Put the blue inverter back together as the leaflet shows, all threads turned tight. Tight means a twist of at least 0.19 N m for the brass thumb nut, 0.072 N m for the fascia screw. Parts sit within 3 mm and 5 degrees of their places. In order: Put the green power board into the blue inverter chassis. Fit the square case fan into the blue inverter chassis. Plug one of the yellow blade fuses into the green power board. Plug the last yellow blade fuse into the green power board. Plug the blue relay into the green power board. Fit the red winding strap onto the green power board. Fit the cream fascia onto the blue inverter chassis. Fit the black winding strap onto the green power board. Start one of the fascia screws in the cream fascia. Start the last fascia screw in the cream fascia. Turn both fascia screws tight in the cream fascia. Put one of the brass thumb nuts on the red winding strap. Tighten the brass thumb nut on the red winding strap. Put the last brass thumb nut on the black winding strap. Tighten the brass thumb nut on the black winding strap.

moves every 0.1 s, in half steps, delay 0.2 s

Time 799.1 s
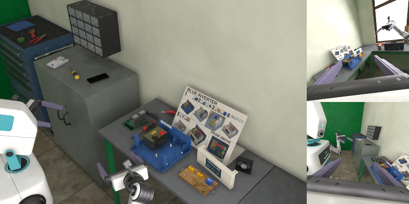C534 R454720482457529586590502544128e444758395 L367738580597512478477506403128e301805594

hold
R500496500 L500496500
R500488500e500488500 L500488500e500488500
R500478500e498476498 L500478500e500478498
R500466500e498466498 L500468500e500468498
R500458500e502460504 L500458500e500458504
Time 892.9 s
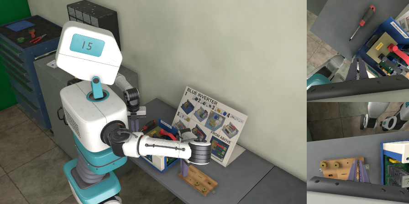C534 R528807538500600500453500588008e535704473 L465785595500600500600500502008e430727661

R492450503500464500500
R479442512500452500500
R468440520498442500500e501466514
R456444527498438500500e504464528
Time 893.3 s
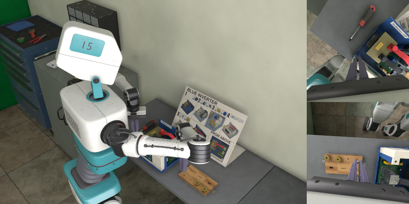C534 R527797539500600501436500577008e534700471 L465785595500600500600500502008e430727661

R447450532500436502500e503468536
R443456536500436502500
R445460534500440500500
R450464530500446500500
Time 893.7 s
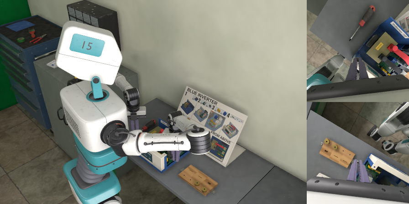C534 R517785545500600500407500538008e535693476 L465785595500600500600500502008e430727661

R456470527500452502500
R464486521500460502500
R475502516500470500500
R487510509500482500500
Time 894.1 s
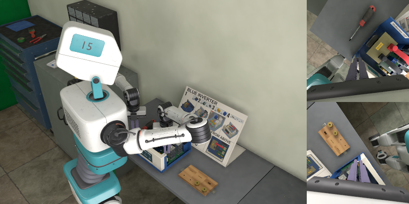C534 R506778552500600500400500498008e535688485 L465785595500600500600500502008e430727661

R496512504
R500510500
R500504500500500500500
hold
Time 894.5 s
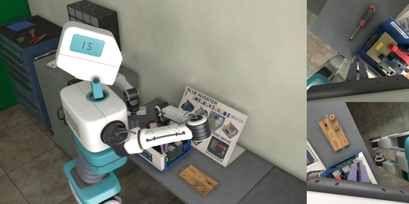C534 R503780553500600500401500487008e536689490 L465785595500600500600500502008e430727661

hold
R500504500
R500506500
R500508500
R502508500
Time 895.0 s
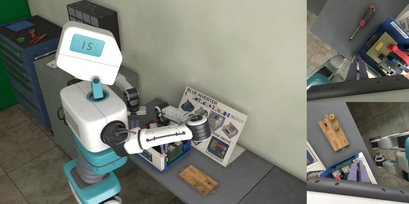C534 R503780553500600500401500486008e536689490 L465785595500600500600500502008e430727661

R502508500
R500508502
R500508502
R500508500
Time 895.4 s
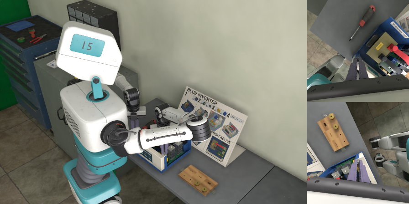C534 R504782553500600500401500487008e536690490 L465785595500600500600500502008e430727661

R500506500
R500506500e500496502
R500506500
R500506500
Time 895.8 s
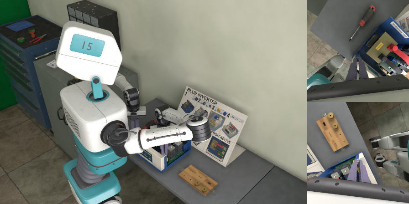C534 R504784553500600500401500487008e536691491 L465785595500600500600500502008e430727661

hold
hold
R500504500502548500500 L500500500500550500500
R500504500502596500500 L500500500500598500500
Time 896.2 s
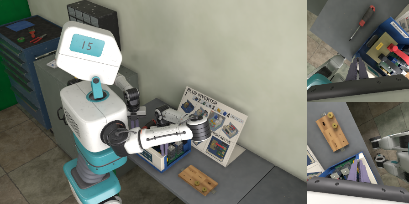C534 R504785553500600500401500487007e536691492 L465785595500600500600500502008e430727661

R500504500500612500500e500498504 L500500500500612500500
R500504500500614500500 L500500500500614500500
R500504500500616500500 L500500500500614500500
R500504500500616502500e500502500 L500500500500614502500e504480502
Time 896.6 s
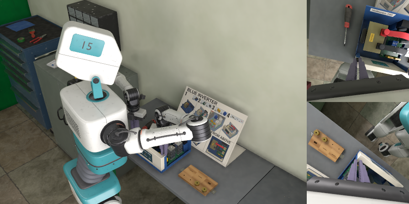C534 R504785553500600500409500542007e536691491 L465785595500600500584500446008e431724661

R500504500502614500500 L500500500500614502500
R500504500500614500500 L500500500500614500500
R500504500500616500500e500498502 L500500500498614500500
R500504500502616500500 L500500500500614500500
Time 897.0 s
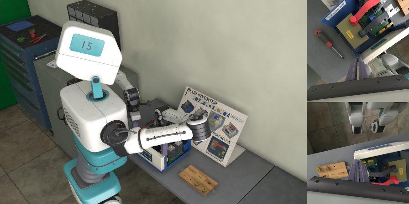C534 R504785553500600500474500596007e536691491 L465785595500600500513500401008e431721662

R500504500502616500500 L500500500500614500500
R500504500500616500500 L500500500500614502500
R500504500500614500500e500498502 L500500500500614502500e504482498
R500504500502614500500 L500500498498614500500
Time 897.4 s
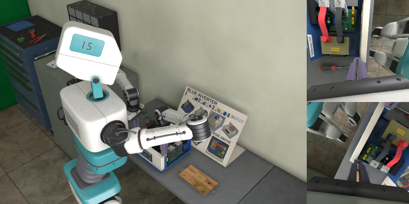C534 R504785553500600500557500582007e536691491 L465785595500600500432500427008e432718662

R500502500502616500500 L500500498498614500500
R500502500500616500500e500498502 L500500498500614502500
R500502500500614500500 L500500500500614502500
R500502500500614500500 L500500500498614500500
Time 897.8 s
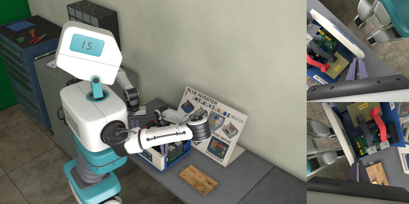C534 R504785553500600500600500509007e536691491 L465785595500600500400500505008e432715662

R500502500502616500500e500500498 L500500500500614500500
R500502500500616500500 L500500500500614500500
R500502500500614500500 L500500500500614500500
R500502500500614500500e500498502 L500500500500614500500e504484498
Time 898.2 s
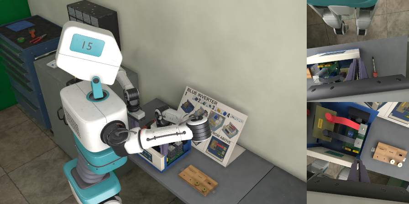C534 R504785553500600500571500430007e536691491 L465785595500600500440500580008e432713662

R500502500500614500500 L500500500500614502500
R500502500500614500500 L500500500500614500500
R500502500500614500500e500498500 L500500500500614500500
R500502500500606500510 L500500500500606500510
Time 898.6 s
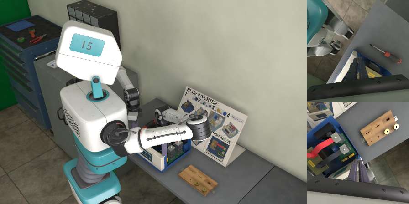C534 R504785553500600500492500400007e536690492 L465785595500600500522500597008e433710662

R500502500500566500506 L500498500500566500506
R500502500500524500500 L500498500500524500500
hold
L500500500
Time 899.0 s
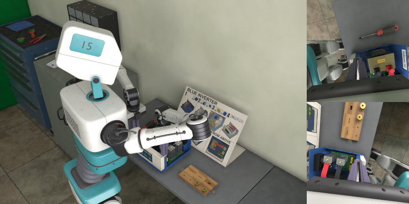C534 R504785553500600500428500430007e536690491 L465785595500600500581500559008e433709662

hold
hold
hold
hold
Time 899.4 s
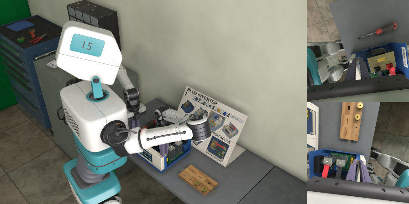C534 R504785553500600500427500432013e536691492 L465785595500600500582500557014e433709662

R500500500500450500500 L500500500500456500500
R500500500500400500500e500498500 L500500500500410500500
R500500500500384500500 L500500500500394500500
R500500500500384500500 L500500500500394500500
R500500500500384500500e500498500 L500500500500394500500e500504500
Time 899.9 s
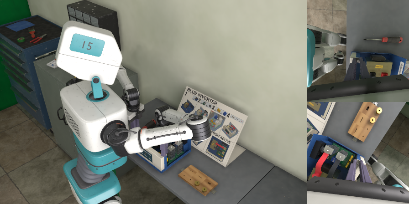C534 R504785553500600500467500406013e536691492 L465785595500600500550500587014e433710662

R500500500500382500500 L500500500500392500500
R500500500500382500500 L500500500500392500500
R500500500500382500500e500500498 L500500500500394500500
R500500500500384500500 L502500500500394500500
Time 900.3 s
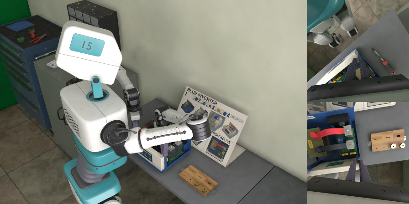C534 R504785553500600500553500415013e536691492 L465785595500600500471500596014e433712662

R500500500500384500500 L500500500500394500500
R500500500500382500500e500498500 L500500500500394500500e500506502
R500500500500382500500 L500500500500394500500
R500500500500384500500 L500500500500394500500
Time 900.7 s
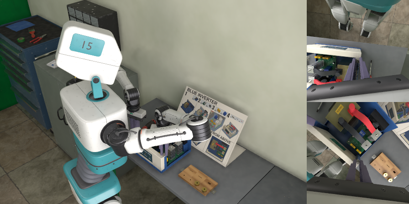C534 R504785553500600500599500489013e536691491 L465785595500600500410500544014e432714662

R500502500500384500500e500502500 L500500500500394500500
R500502500498382500500 L500500500500392500500
R500500500498382500500e500496504 L500500500502392500500
R500500500500382500500 L500500500502394500500
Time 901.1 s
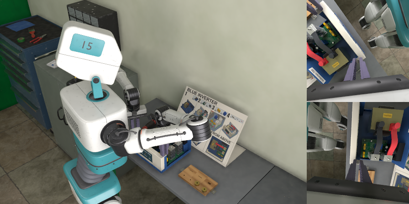C534 R504785553500600500562500578013e536691491 L465785595500600500410500455014e432717662

R500500500500382500500 L500500500500394500500
R500500500500384500500e500498502 L500500500500394500500e498508502
R500500500500384500500 L500500500500394500500
R500500500498382500500 L500500500502394500500
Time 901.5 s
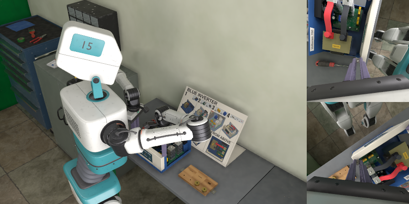C534 R504785553500600500488500599013e536691491 L465785595500600500462500408014e431719662

R500500500498382500500 L500500500502394500500
R500500500500384500500e498496504 L500500500500394498500
R500500500500392500487 L500500500500400498486
R500500500500432500500 L500500500500438500500
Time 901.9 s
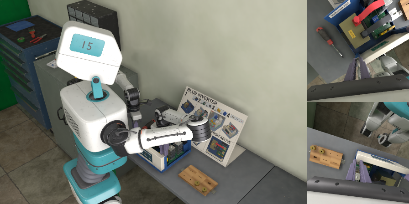C534 R504785553500600500415500553013e537692491 L465785595500600500541500409014e431722661

R500500500500476500500
hold
L500500500500500500500
hold
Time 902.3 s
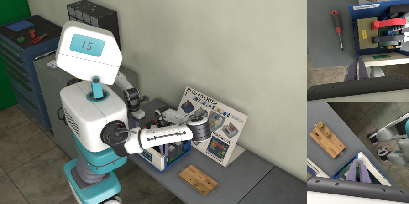C534 R504785553500600500401500514008e536691491 L465785595500600500572500430008e431724661

R500500500500508500500 L500500500500508500500
R500500500500550500500 L500500500500546500500
R500500500500596500500e500498500 L500500500500586500500e504482502
R500500500500614500500 L500500500500604500500
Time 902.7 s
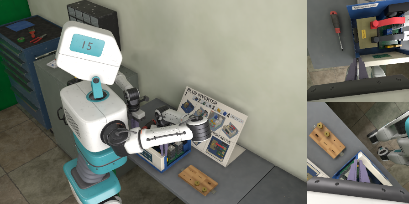C534 R504785553500600500402500522008e536691491 L465785595500600500566500425008e431724661

R500500500500616500500 L500500500500606500500
R500500500500616500500e500498502 L500500500500606500500
R500500500500618500500 L500500500500608500500
R500500500502618500500 L500500500500608500500
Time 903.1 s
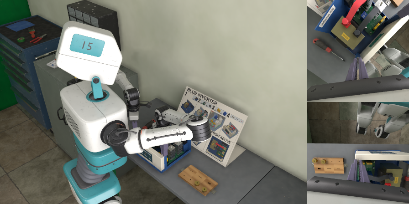C534 R504785553500600500452500588008e536692492 L465785595500600500494500400008e431720662

R500500500502616500500e500500496 L500500500500606500500
R500500500500616500500 L500500500498606500500
R500500500500618500500e500498500 L500500500500608502500
R500500500500618500500 L500500500500608502500
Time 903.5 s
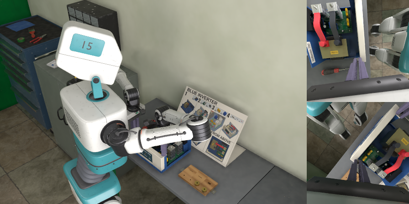C534 R504785553500600500539500592008e536691491 L465785595500600500423501436008e432718662

R500500500500616500500e500496500 L500500500500608500500
R500500500502616500500 L500500500498606500500
R500500500502618500500 L500500500500606500500
R500500500500618500500e500498502 L500500500500608500500e506484500
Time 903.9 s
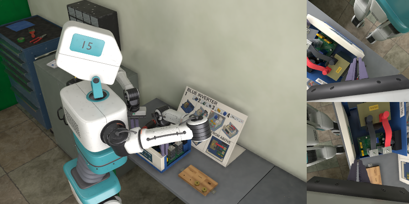C534 R504785553500600500599500516008e536691491 L465785595500600500403500523008e432715662

R500500500500616500500 L500500500500608500500
R500500500500618500500 L500500500500606500500
R500500500500618500500e498496506 L500500500500608500500
R500500500500616500500 L500500500500608502500
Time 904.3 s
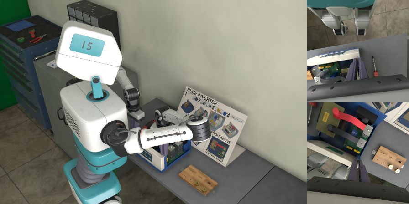C534 R504785553500600500581500441008e536691491 L465785595500600500442500581008e432713662

R500500500500616500500 L500500500500606502500
R500500500500618500500 L500500500500606500500
R500500500500618500500e500496502 L500500500500608500500e502486500
R500500500500616500500 L500500500500608500500
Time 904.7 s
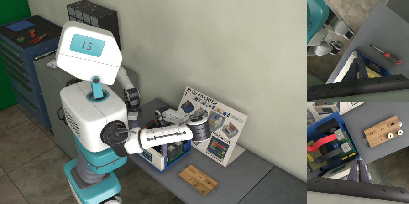C534 R504785553500600500505500400008e536691491 L465785595500600500520500598008e433711662

R500500500500608500510 L500500500500600500510
R500500500500570500506 L500500500500562500506
R500500500500526500500 L500500500500522500500
hold
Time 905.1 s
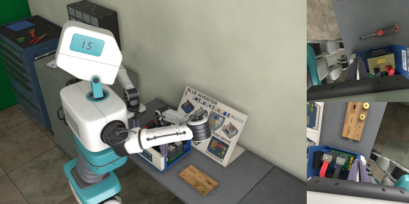C534 R504785553500600500430500428008e536691491 L465785595500600500582500558008e433709662

hold
L500500500500500500500
hold
hold
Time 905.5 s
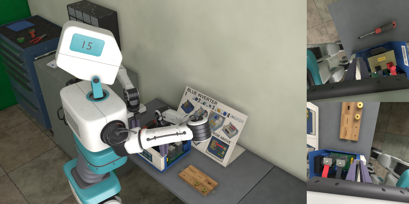C534 R504785553500600500426500432014e537691491 L465785595500600500584500554014e433709662

hold
R500500500500454500500e498494502 L500500500500458500500
R500500500500408500500 L500500500500416500500
R500500500500392500500 L500500500500402500500
R500500500500392500500e500498502 L500500500500400500500e500504500
R500500500500392500500 L500500500500400500500
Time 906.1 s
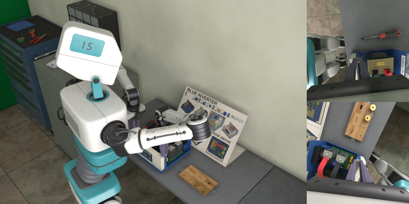C534 R504785553500600500454500411014e536691491 L465785595500600500564500577014e433710662

R500500500500392500500 L500500500500402500500
R500500500500392500500 L500500500500402500500
R500500500500392500500e498496504 L500500500500400500500
R500500500500392500500 L500500500500400500500
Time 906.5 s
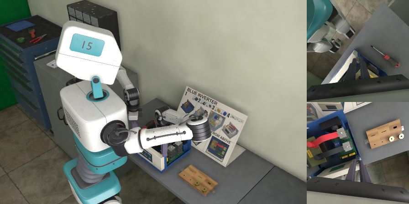C534 R504785553500600500534500406014e536691491 L465785595500600500493500600014e433711662

R500498500500392500500 L500500500500402500500
R500500500500392500500 L502500500500402500500e500504498
R500500500500392500500 L500500500502400500500
R500500500500392500500e498496504 L500500500502400500500
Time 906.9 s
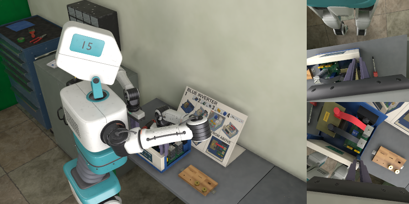C534 R504785553500600500592500462014e536691491 L465785595500600500426500567014e432714662

R500500500500392500500 L500500500500402500500
R500500500500390500500 L500500500500402498500
R500500500500390500500 L500500500500400498500
R500500500500392500500e500500500 L500500500500400500500
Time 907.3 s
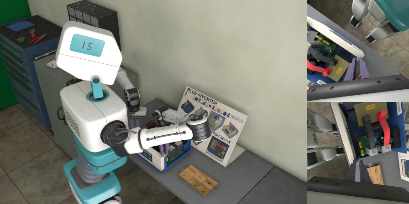C534 R504785553500600500591500542014e536691491 L465785595500600500400500498014e432715662

R500500500498392500500 L500500500500402500500
R500500500498392500500e500496504 L500500498500402500500e500504498
R500500500500392500500 L500500500500400500500
R500500500500392500500 L500500500500400500500
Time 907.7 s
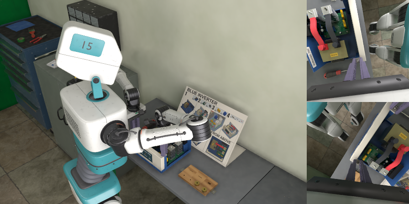C534 R504785553500600500529500596014e536691491 L465785595500600500429500429014e432718662

R500500500500392500500e500500498 L500500500500402500500
R500500500500392500500 L500500500502402500500
R500500500500392500500 L500500500502400500500
R500500500500392500500e500498500 L500500500500400500500
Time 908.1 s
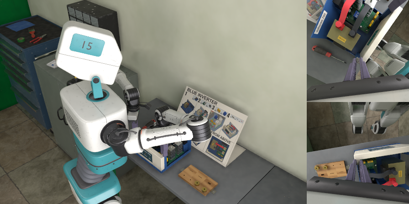C534 R504785553500600500449500586014e536691491 L465785595500600500497500400014e431720662

R502500500500400500486 L500500500500408500486
R500500500500438500500 L500500500500444500500
R500500500500478500500 L500500500500482500500
hold
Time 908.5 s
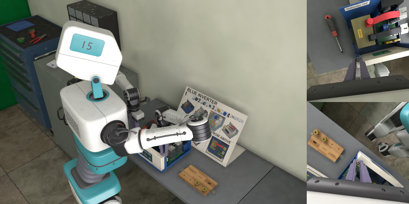C534 R504785553500600500403500523014e536691491 L465785595500600500566500425014e431723661

hold
hold
R500500500500508500500 L500500500500508500500
R500500500500550500500e498492504 L500500500500544500500
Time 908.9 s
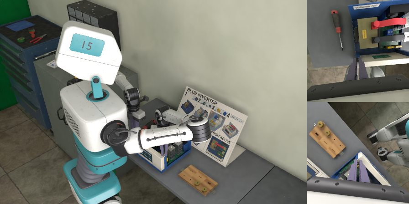C534 R504785553500600500401500513008e537692491 L465785595500600500572500430008e431724661

R500500500500594500500 L500500500500586500500e504482502
R500500500500614500500 L500500500500604500500
R500500500500616500500 L500500500500606500500
R500500500500616500500 L500500500500606500500
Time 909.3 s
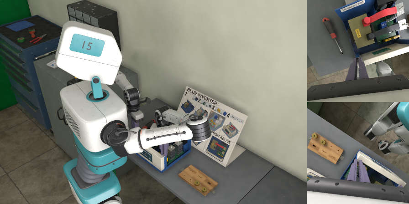C534 R504785553500600500413500549008e536691491 L465785595500600500544500410008e431722662

R500500500500618500500e500498502 L500500500500608500500
R500500500500618500500 L500500500498608500500
R500500500500616500500 L500500500498608500500
R500500500500616500500e500498502 L500500500500606500500
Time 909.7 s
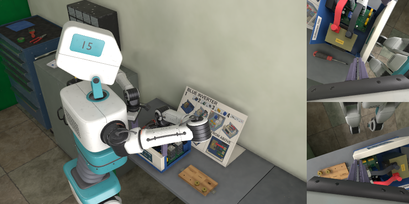C534 R504785553500600500484500599008e536691491 L465785595500600500464500407008e432719662

R500500500500618500500 L500500500500606500500
R500500500500618500500e500498500 L500500500500608500500
R500500500500618500500 L500500500500608500500
R500500502500618500500e500498500 L500500500500608502500e502482500
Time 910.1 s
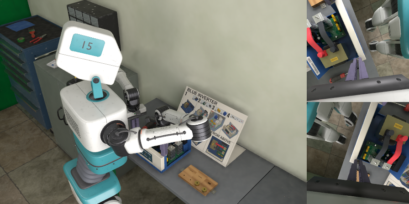C534 R504785553500600500575500566008e536691492 L465785595500600500404500472008e432716662

R500500502502616500500 L500500500500606502500
R500500502502616500500e500500496 L500500500500606500500
R500500500500618500500 L500500500500608500500
R500500500500618500500e500498498 L500500500500608500500
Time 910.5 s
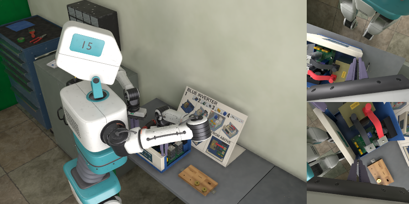C534 R504785553500600500600500494008e536691492 L465785595500600500409500542008e432714662

R500500500500616500500 L500500500500608500500
R500500500500616500500e500498500 L500500500500606500500
R500500500500618500500 L500500500500606502500
R500500500500618500500e498496504 L500500500500608502500
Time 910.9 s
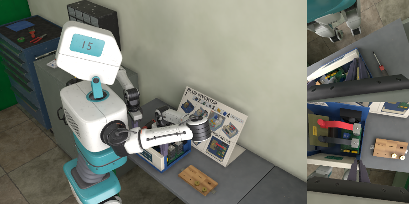C534 R504785553500600500558500418008e536691491 L465785595500600500470500595008e433712662

R500500500500616500500 L500500500500608500500
R500500500500616500500 L500500500498608500500
R500500500500610500510 L500500500498600500510
R500500500500570500506 L500500500500562500506e500490502
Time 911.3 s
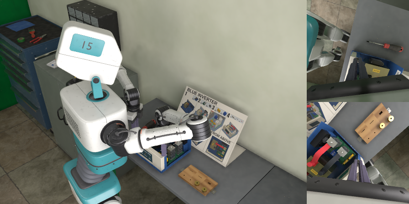C534 R504785553500600500472500404008e536691491 L465785595500600500549500587008e433710662

R500500500500524500500 L500500500500522500500
R500500500500504500500
hold
hold
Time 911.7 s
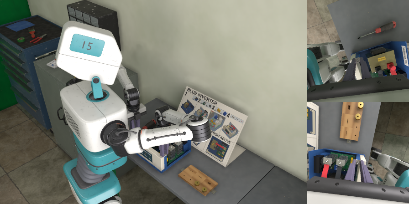C534 R504785553500600500427500432017e536692491 L465785595500600500584500554014e433708662

hold
hold
R500500500500454500500e498492504 L500500500500454500500
R500500500500408500500 L500500500500408500500
R500500500500394500500 L500500500502394500500
